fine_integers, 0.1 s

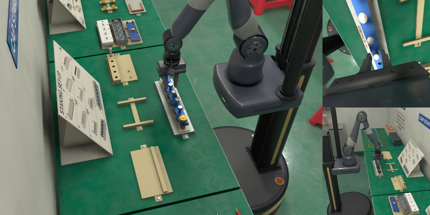R 368 -36 888, 1 0 -100, 100 0 1, 29. Base. Camera 698 1082 1925, -18 -68 -71, -97 25 0
36823,-3586,88814,22146,22248,108,2890,0,0,0

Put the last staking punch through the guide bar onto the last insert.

36863,-3712,90222,22141,22239,129,2890,0,1,6
